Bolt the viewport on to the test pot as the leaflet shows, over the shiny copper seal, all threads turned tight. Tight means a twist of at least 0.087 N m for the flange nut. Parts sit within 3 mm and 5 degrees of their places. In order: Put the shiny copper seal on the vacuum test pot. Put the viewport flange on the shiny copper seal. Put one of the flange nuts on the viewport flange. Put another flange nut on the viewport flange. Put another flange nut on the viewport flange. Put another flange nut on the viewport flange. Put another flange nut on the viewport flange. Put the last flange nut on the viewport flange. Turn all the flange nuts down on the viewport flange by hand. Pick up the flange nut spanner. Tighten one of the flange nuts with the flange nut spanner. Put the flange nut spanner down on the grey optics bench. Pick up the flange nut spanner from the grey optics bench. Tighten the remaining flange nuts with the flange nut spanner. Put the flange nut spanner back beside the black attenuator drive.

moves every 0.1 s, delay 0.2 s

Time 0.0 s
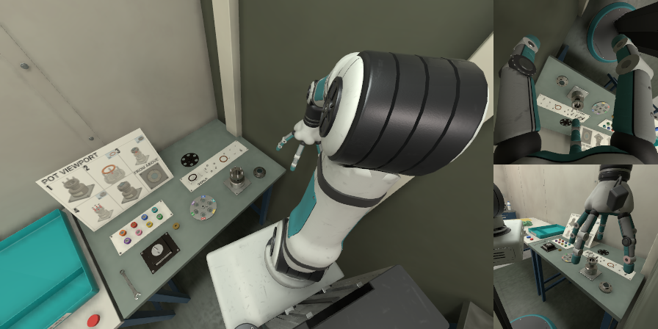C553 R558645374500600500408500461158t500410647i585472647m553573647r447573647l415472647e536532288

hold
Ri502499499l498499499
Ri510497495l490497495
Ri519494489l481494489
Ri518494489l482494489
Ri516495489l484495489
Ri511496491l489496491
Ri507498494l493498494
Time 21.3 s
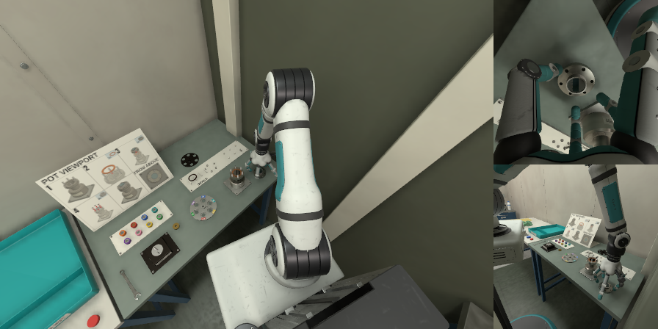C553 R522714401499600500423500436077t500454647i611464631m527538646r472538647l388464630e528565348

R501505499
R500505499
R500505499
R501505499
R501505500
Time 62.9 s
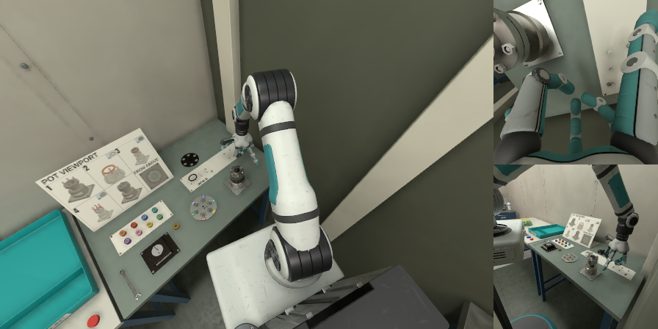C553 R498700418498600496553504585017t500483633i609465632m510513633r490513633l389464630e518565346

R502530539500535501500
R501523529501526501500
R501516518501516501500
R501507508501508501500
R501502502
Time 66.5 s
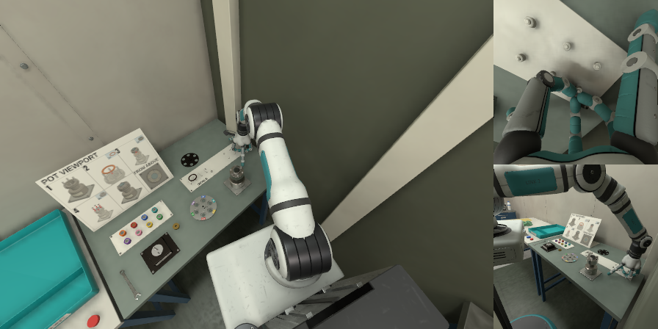C553 R497722441493600498593507537006t500489632i609465633m506508632r493509632l391465632e518598363

Ri502499499l499500499
hold
hold
R501498498i499500500l502501501
R501495498i497501502l503501502
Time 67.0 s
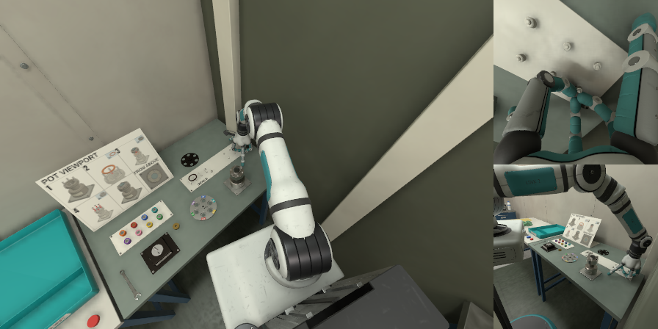C553 R497722441493600498593507537006t500489633i607465634m506508632r493509632l392465634e518598363

R501489499i497501503l504501503
R500481500t500504497i496501503l504501503
R500468500i495502503m497497497r503496497l505502504
R501458499t500505496i497501502r504496497l506502504
R501450499t500506496i495502503l506502504
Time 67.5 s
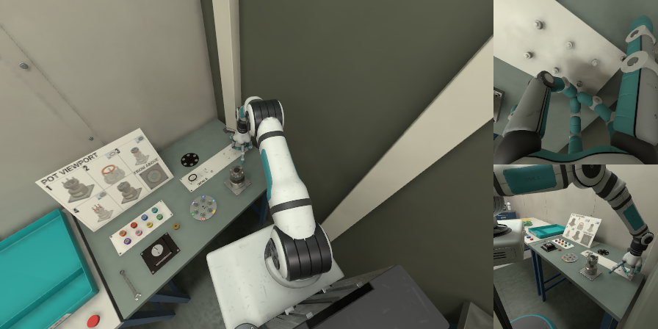C553 R497716441493600498593507537005t500490633i603466637m507508632r493509632l397467637e518594361

R501448497i493502504m496496496r504495496l505502503
R500452491500501500500t500507495r505494495l505502503
R500461483500502500500i494502503m495495495l505501503
R500476468499504500500t500506495i495502503m496495496l505501502
R500490455499505500500l504501502
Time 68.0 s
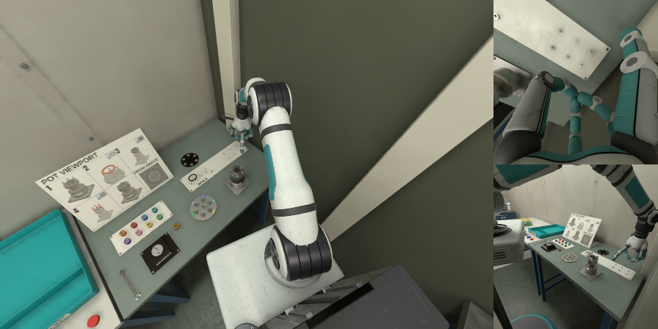C553 R497691438493600499593507536005t500490633i595469642m507508632r493509633l405469642e519577354

R499498447500506500500i497501502l503501501
R499500445500506500500
R500500444499506500500
R500501445499506500500t500507494m495495494r505493494
R500501445499506500500t500506495m496496495r505494495l501500501
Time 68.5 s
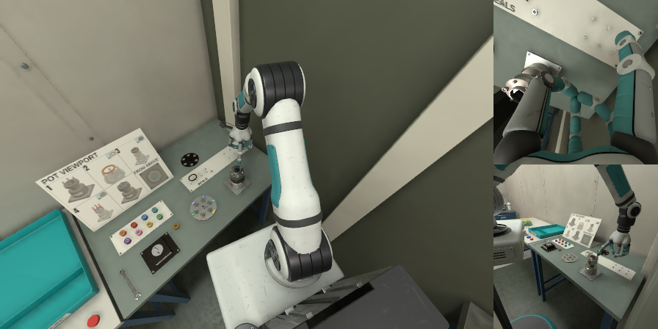C553 R496687413493600499596507526005t500490633i590471645m507508633r493509633l410471645e519558341

R500501445499507500500
R500501447499507500500
R500501451500506500500
R500502464500504500500
R500503478499502500500
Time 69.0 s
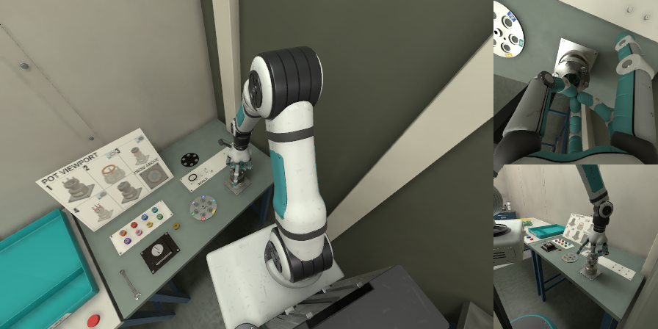C553 R496688384493600500599507514005t500490633i590471645m507508632r493509633l411471645e520546325

R501502491
hold
hold
R501499499
hold
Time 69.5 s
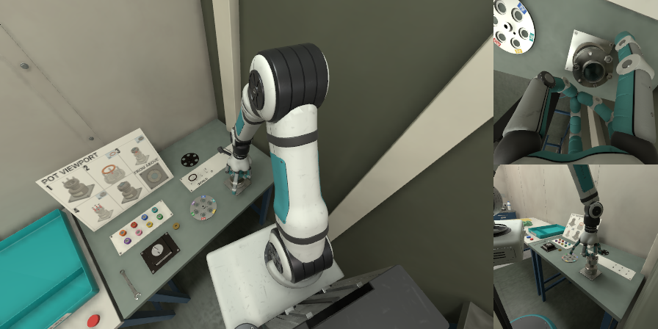C553 R495689376493600499599507511005t500490633i590471645m507508632r493509633l411471646e520543320

hold
R502499499
hold
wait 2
R499501502
R498504505
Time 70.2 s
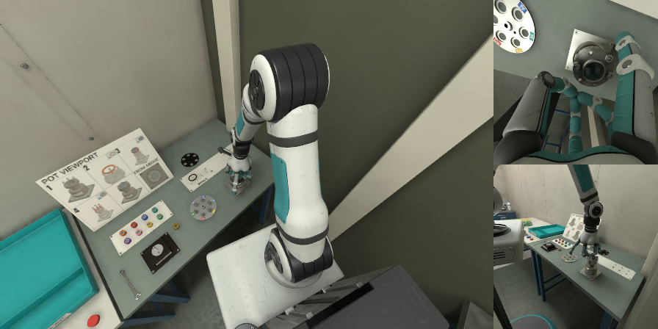C553 R495689375493600499599507511005t500490633i590471645m507508632r493509633l411471646e520543320

R498507506
R498509506
R499508504
R500507500500502500500
R501504499501508500500r505494494
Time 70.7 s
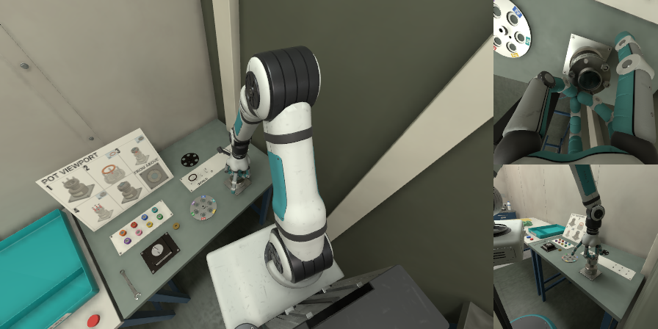C553 R494693378493600499599507511005t500490633i590471645m507508632r493509633l411471646e518546325

R501502499501513500500m495495495
R501501499500517500500t500507495r505493493
R501501499500519500500t500508494m494494494r506492492
R501501499500515500500
R501501499500510500500
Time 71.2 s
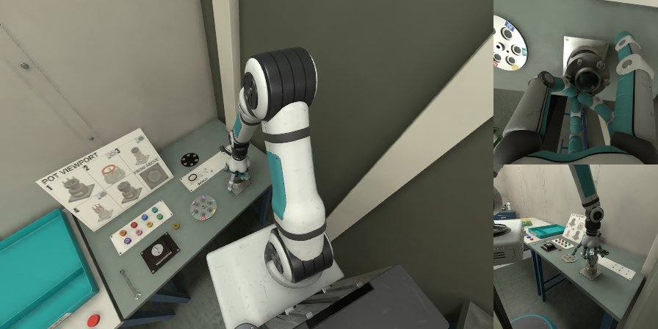C553 R494694379493600502599507486005t500490633i590471645m507508632r493509632l411471646e517546325

R501501499500506500500
hold
hold
R501499499
hold
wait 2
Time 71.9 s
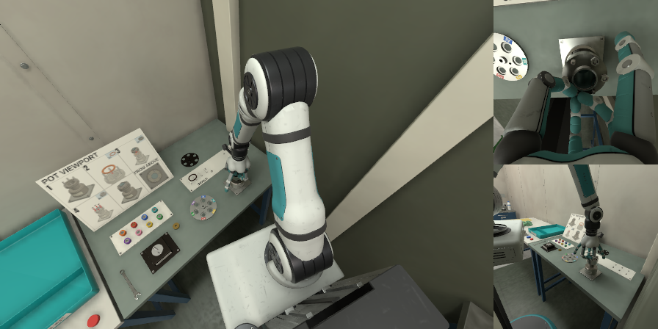C553 R494694378494600502597507476005t500490633i590471645m507508632r493509633l411471646e517546325

Rt500507495m494494495r505493493
R501500499t500503498m498498498r502497497
R501501499t500499500m500501500r500501500
hold
R501501499t500499500m501501500r499501500
Rt500498500m501501500r499501500
Rt500497500m502503500r498502500
Rt500493500i505498497m503505500r498504500l494498497
Rt500495500i513496492m502504500r498503500l487496492
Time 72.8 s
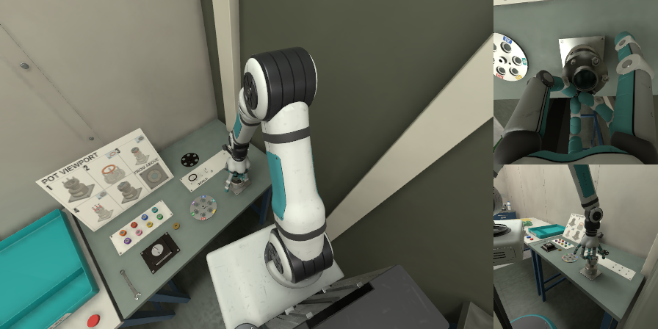C553 R494694378494600502597507476008t500488633i590471645m508509632r492510632l411471646e517546325

Ri518494489l485496491
Ri515495490l486496490
Ri511497492l489496492
Ri506498495l492497493
R501498499i503499497m499500500l495498495
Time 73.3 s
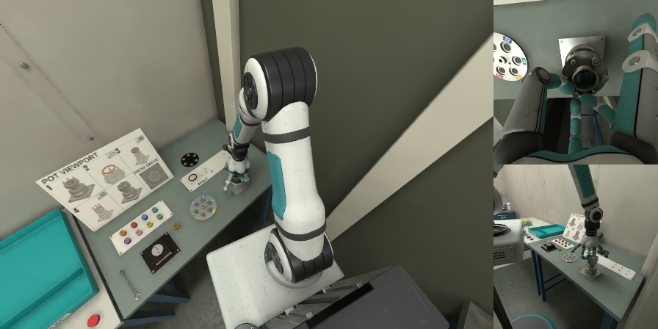C553 R494694378494600502597507476017t500483632i608465634m510514632r490513632l395466635e517546325

R501497499i502499498
R501493500500499500500l496499496
R500489500500497500500t500501500l496499496
R498490502500489500500
R495493503500478500500
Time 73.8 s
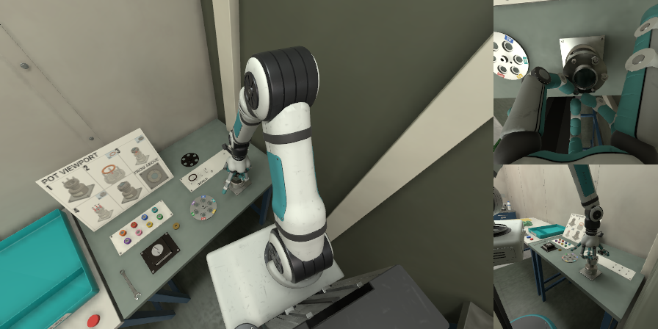C553 R494691378494600502597507478017t500483633i613463629m509514632r490513632l391465633e518545323

R492495505500468500500
R491497505500462500500
R490498506500459500500
R490498506500458499500
R490498506500458499500
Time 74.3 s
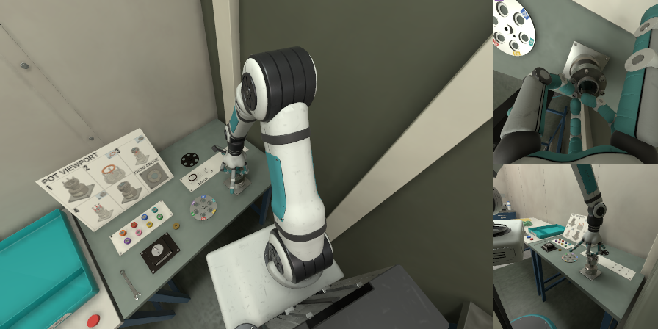C553 R490689381494600499595506530017t500484632i613463629m509514632r490513632l391465633e517545324

R490499506500458500500
R490498507500458500500
R490498506501459500500
R490498506501459500500
R490498506500458500500
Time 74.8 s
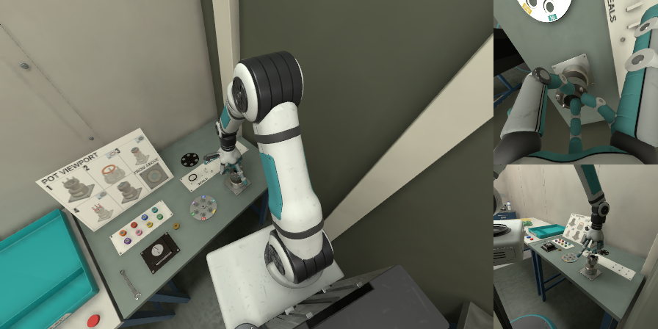C553 R483689385498600496537505593017t500484632i613463629m509514632r490513632l391465633e512549327

R490498506500458500500
R490499506501458500500
R490498506501458501500
R490498506500458501500
R490498506500459500500
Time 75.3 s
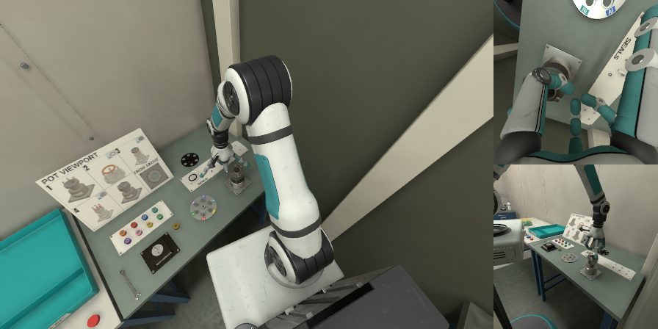C553 R477688389502600497459504591017t500484632i613463629m509514632r490513632l391465633e509551329

R491499506501459500500
R490498506501458501500
R490498506500458501500
R491498506500458501500
R491498506500458501500
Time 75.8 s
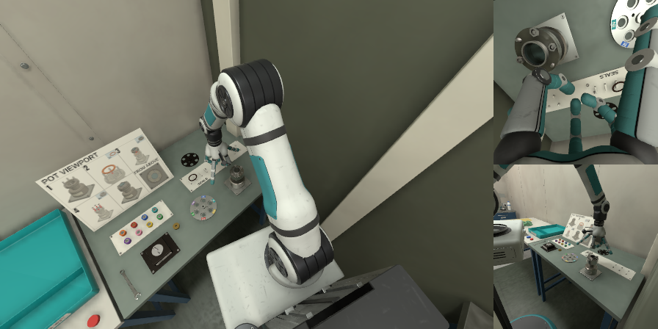C553 R471688392503600499406503534017t500484632i613463629m509514632r490513632l391465633e505553330

R490498506500458501500
R490498506500458501500
R490498506500458501500
R490498506500458501500
R491498506500458500500
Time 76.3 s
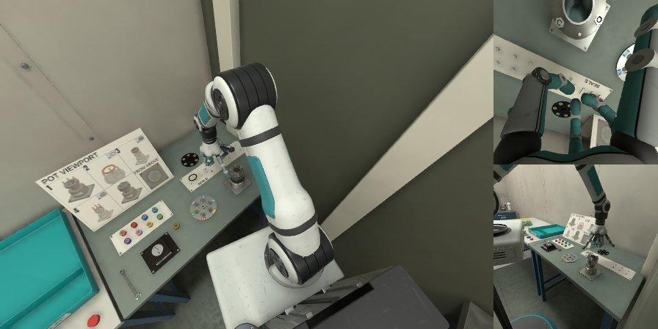C553 R466687396502600501407502464017t500484632i613463629m509514632r490513632l391465633e504555331

R491498506500459500500
R491498506500459501500
R490498506500458501500
R490498507499458501500
R490499506499458500500
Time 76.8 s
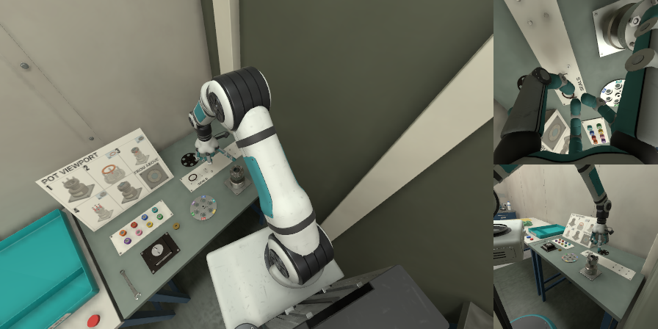C553 R460687399501600501461501408017t500484632i613463629m509514632r490513632l391465633e501558332

R492506505500464500500
R494514504500471501500
R498529502500482500500
R500542502500493500500
R501548500
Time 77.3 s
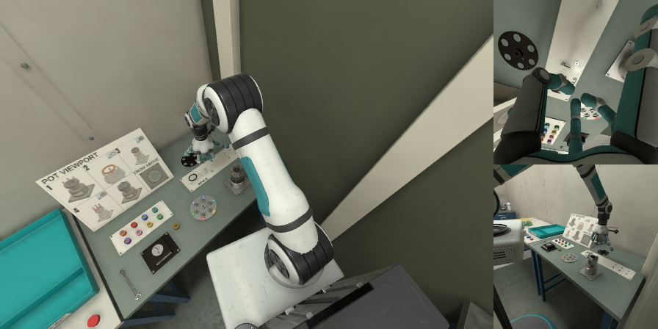C553 R454694403501600500528500404017t500484632i613463629m509514632r490513632l391465633e497565337

R501547500
R501537499501500501500
R501524499
R502510499
R502503499
